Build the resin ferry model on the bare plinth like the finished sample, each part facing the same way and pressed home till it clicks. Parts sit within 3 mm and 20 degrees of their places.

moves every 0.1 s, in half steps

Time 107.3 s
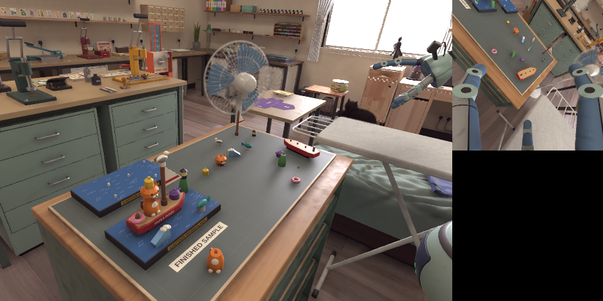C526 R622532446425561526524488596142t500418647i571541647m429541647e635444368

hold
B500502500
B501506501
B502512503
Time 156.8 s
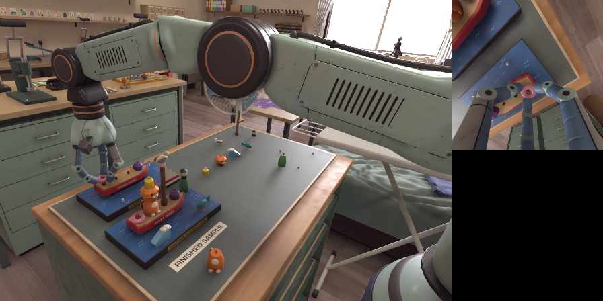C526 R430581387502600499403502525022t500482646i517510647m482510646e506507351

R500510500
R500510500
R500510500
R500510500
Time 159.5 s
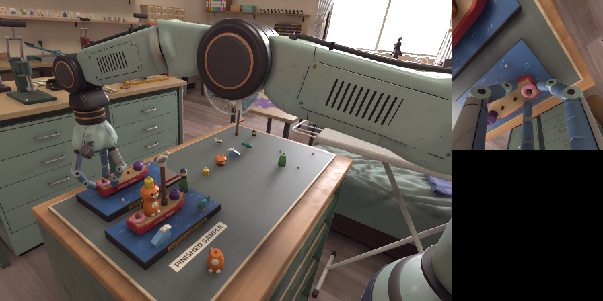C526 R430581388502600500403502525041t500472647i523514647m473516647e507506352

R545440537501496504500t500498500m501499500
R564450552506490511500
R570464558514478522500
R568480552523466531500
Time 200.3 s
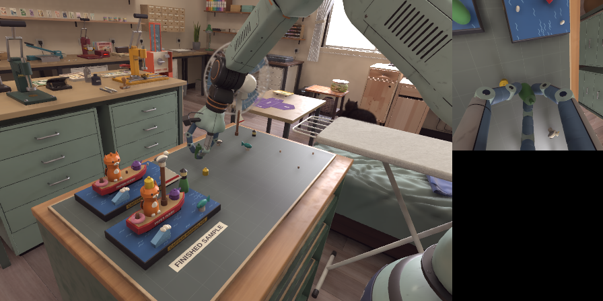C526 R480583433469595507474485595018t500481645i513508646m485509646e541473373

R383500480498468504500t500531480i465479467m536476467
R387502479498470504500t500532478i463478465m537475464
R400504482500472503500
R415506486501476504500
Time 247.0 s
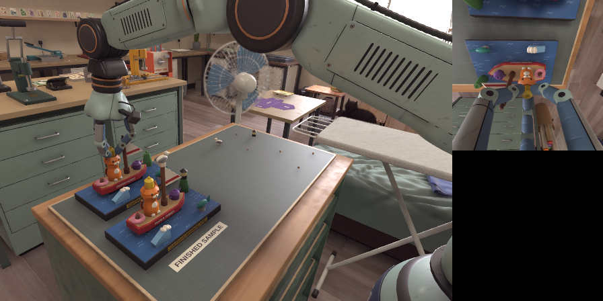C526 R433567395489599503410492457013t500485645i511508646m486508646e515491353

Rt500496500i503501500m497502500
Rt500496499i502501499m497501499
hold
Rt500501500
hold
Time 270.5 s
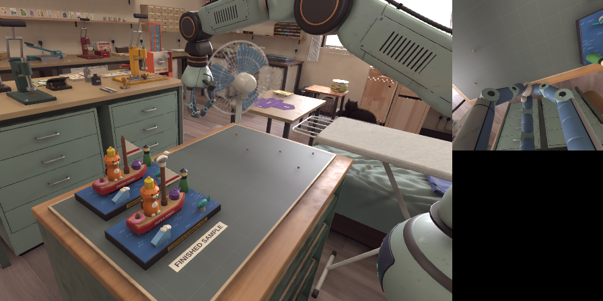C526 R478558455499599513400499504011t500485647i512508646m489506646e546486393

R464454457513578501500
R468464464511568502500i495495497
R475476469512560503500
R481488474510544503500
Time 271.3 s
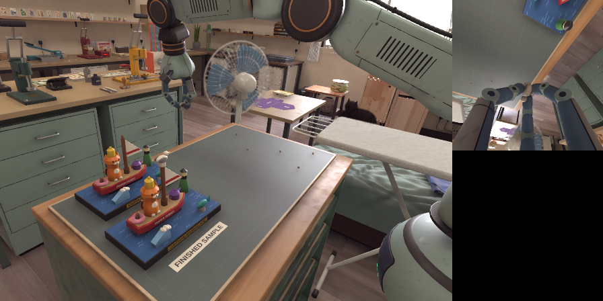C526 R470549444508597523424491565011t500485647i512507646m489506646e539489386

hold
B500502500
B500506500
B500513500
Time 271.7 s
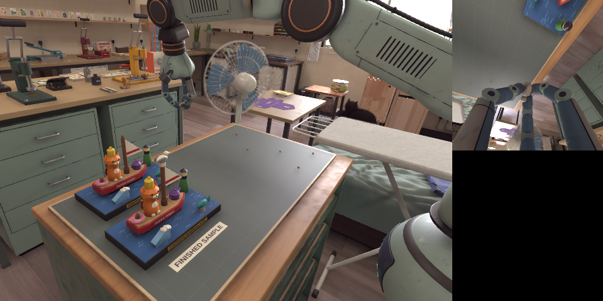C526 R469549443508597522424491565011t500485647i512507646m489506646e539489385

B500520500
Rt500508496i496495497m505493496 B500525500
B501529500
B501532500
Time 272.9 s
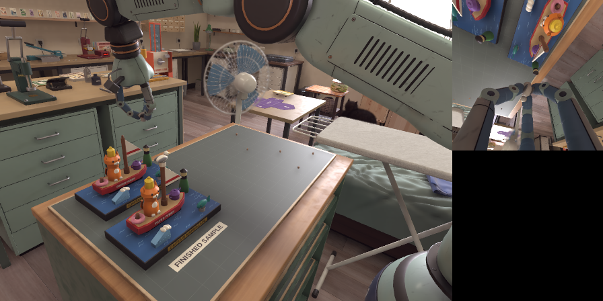C526 R448549415508597523424491564011t500485646i512507646m489506646e518489357

hold
Ri497495498
hold
hold
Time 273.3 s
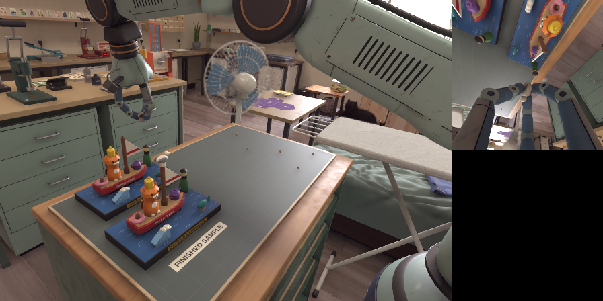C526 R448549415508597522424491565011t500485646i512507646m489506646e517489357

hold
R485492483
R472488466
R463502453
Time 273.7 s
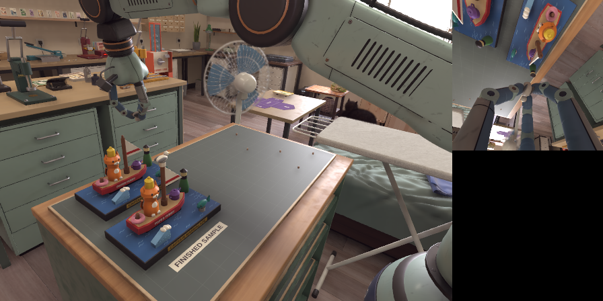C526 R445548412508597522424491565011t500485646i513507646m489506646e516490355

R461518454
R470526465
R482526479499500498500
R493516490
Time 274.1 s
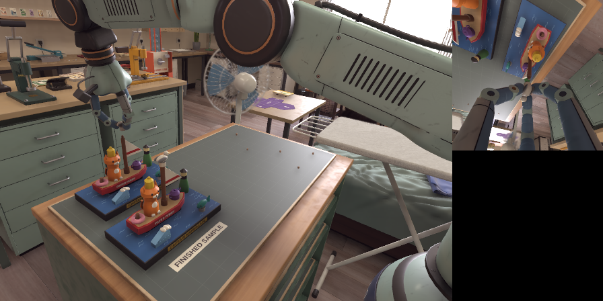C526 R439553404509597522424492565011t500485646i513507646m489506646e511497352

hold
hold
hold
hold
R498502501
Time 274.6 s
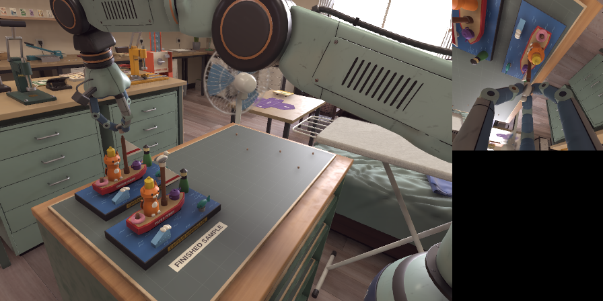C526 R438553403509597522424492565011t500485646i513507646m489506646e511497352

R498506501500500503500
R500508503
R500504503498498501500
R500506503
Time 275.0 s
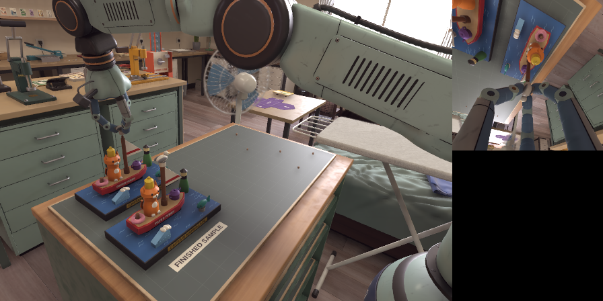C526 R438555404507597521424492564011t500485646i513507646m489506646e511497352

R500508500
R500510500
R500508500
R500508500
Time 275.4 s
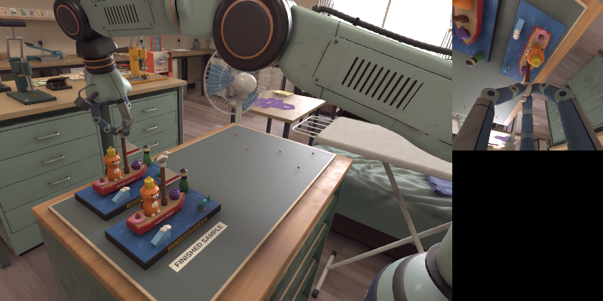C526 R438556404508597521424492564011t500485646i513507646m489506646e511497352

R500508500
R500510500
R500510500
R500500500
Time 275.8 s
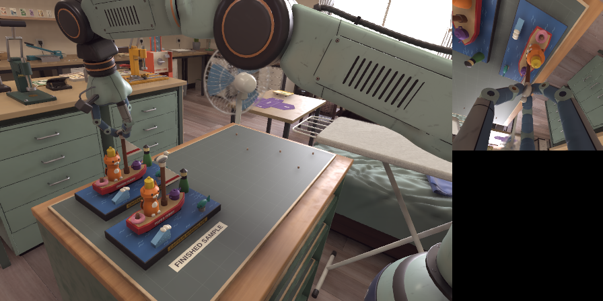C526 R438558404507597521424492564011t500485646i512507646m489506646e511497352

hold
Rt500509496m504494497
R500500500
hold
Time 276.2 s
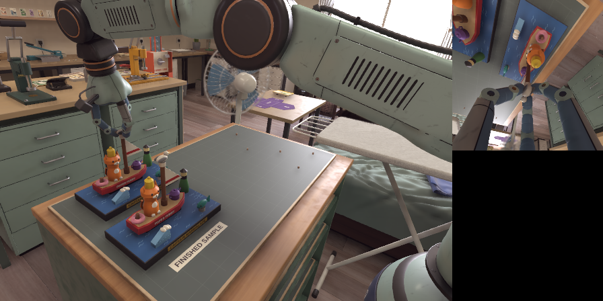C526 R438557404507597521424492564011t500485646i513507646m489506646e511497352

hold
Rt500506498i498497499m503496499
Rt500501500i500499500m501499500
Rt500498500i501501500m499501500
Rt500497500i503502500m497502500
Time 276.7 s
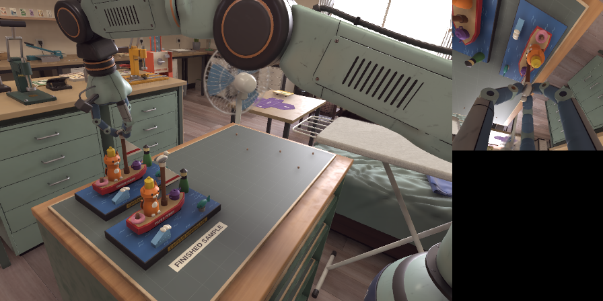C526 R438557404507597521424492564014t500483647i513508646m489507646e511497352

Rt500494500i506503500m492504500
Rt500490499i509505500m489506500
Rt500493499i507504500
Rt500496500
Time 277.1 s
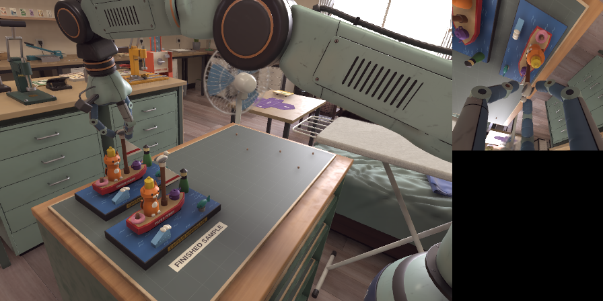C526 R438557404507597521424492564034t500474646i521512646m479512646e511497352

hold
hold
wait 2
R499478498498496501500t500505500i496498500m503498500
R499458496497490502500
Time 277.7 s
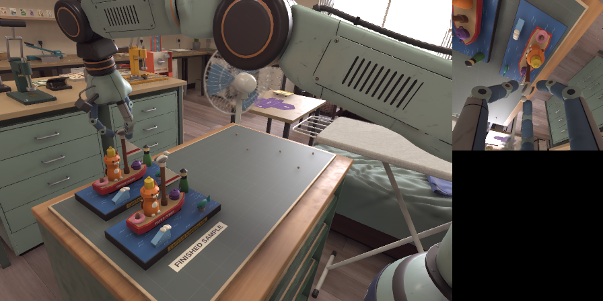C526 R438556404507598521423492563034t500475647i522512646m478513646e511497352

R500466497492472503500t500505500m503498500
R503490500486454505500t500505500i496498500m504498500
R504500502485446506500t500505500
R504500502485446506500t500505500i496498500m504498500
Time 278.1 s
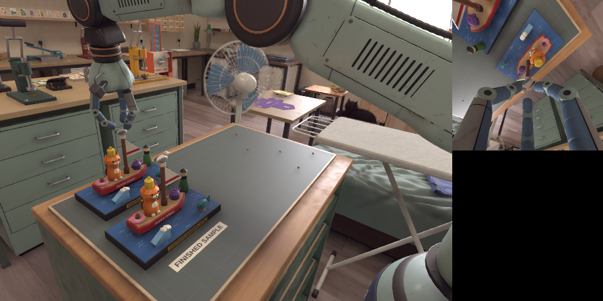C526 R438552403498599514408493538023t500482647i517510646m482510646e515489354

R503500500486452508500t500505500i496498500m504498500
R503500500490460507500t500505500i496498500
R500500500495476506500t500505500i496498500m504498500
R500500500t500505500i496498500m504498500
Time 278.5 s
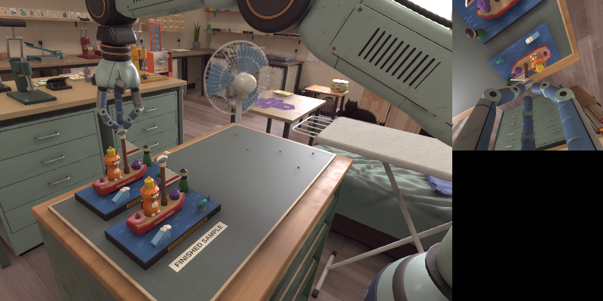C526 R438552403491599506401490511013t500488647i513508646m486508646e519485356

Rt500505500i496498500m504498500
Rt500505500i496497500m504498500
Rt500505500i496497500m504498500
Ri496497500m504497500
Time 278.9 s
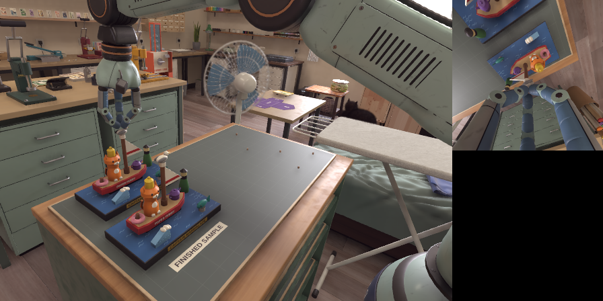C526 R438552403490599505401490511002t500494647i509505647m490506647e519485356

Ri495497500m504497500
Rm505497500
Rt500503498i497498498m503498498
R500504500502500499500t500506497i494496496m505497497
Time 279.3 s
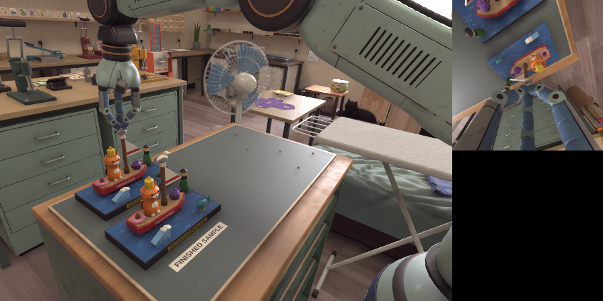C526 R438552403490599505401490511000t500494648i507504648m493505648e519485356

R499508498
R499510498m505497497
R500508500499500498500i494496497
R501510502i494496497
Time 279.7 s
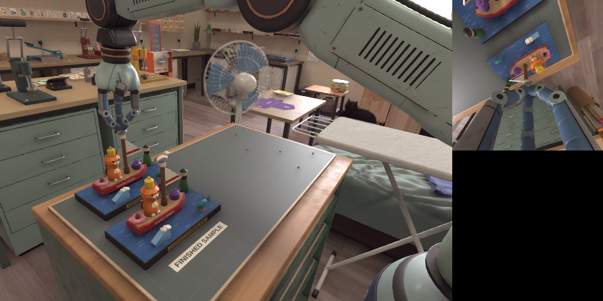C526 R438553403491599506401491511000t500494647i506505647m493505647e518486356

R500514503t500505497i495496497
R501518502
R501522502t500504497i495497497
R501524502t500512494i487492492m514492491
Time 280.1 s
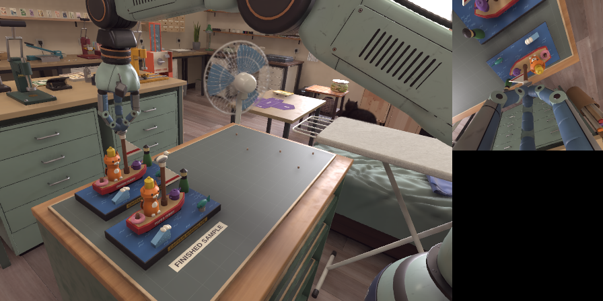C526 R438553402491599505401490510000t500494647i506504646m493504647e518486356

R501526504t500516491i483489489m517490488
R501528504t500512495i489492494m512493493
R501530504t500508497i493494497m507495496
R499528506
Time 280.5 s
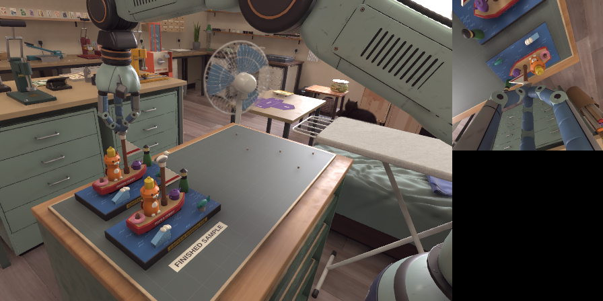C526 R438554402490599506401490510000t500495647i505505645m493505647e518486356

R499526506
hold
hold
R506488501502500503500t500505497i496495498m506496496
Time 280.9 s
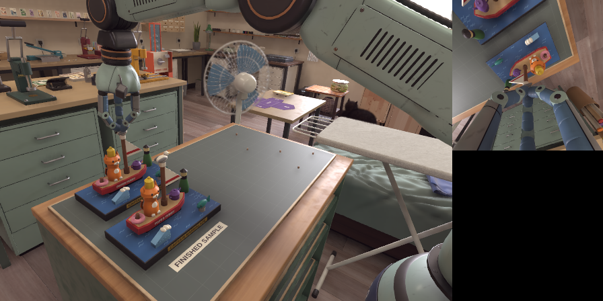C526 R438554402490599506401490510000t500495647i505505645m493505647e518486356

R515452497507500510500t500492500i507501501m495502499
R527428486514500522500t500478500i517508501m484509500
R541424475521500532500t500475499i521511500m480511500
R548434470523500538500
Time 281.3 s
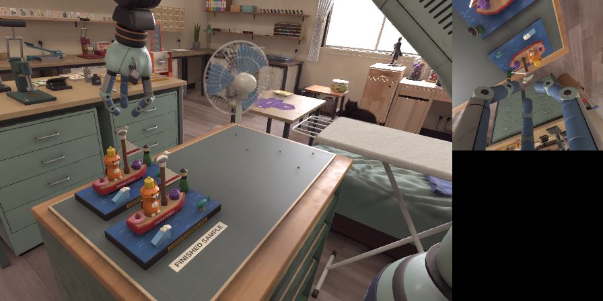C526 R444539399472594517405471508035t500473647i522513646m478513646e531463348

R549444469524500540500i509505500
R547460473523500538500t500497500
R536482478517498530500
R522498486511498519500
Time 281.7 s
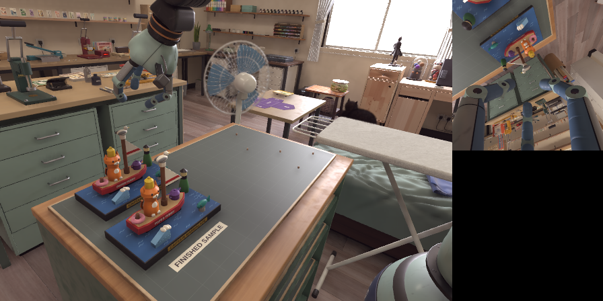C526 R453532394449581530416446501047t500468646i527516647m472516646e551445337

R508504494506500508500
hold
hold
hold
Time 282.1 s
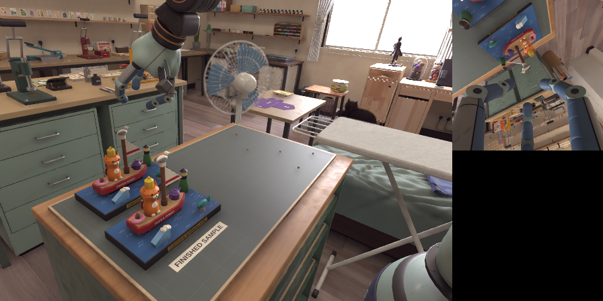C526 R453532394448579532417445501047t500468646i527516647m472516646e552444336

hold
R500500500
hold
hold
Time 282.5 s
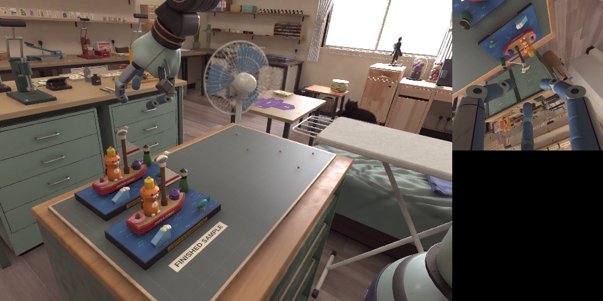C526 R453532394448579532417445501047t500468646i527516647m472516646e552444336

hold
hold
hold
hold
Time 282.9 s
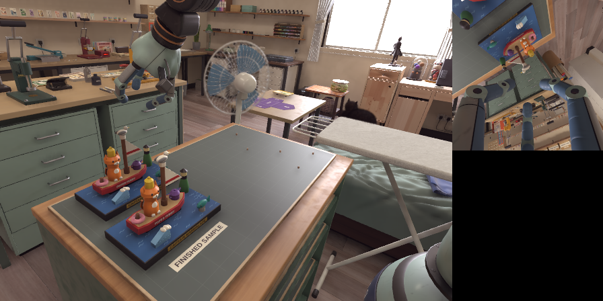C526 R453532394448579532417445501047t500468646i527516647m472516646e552444336

done
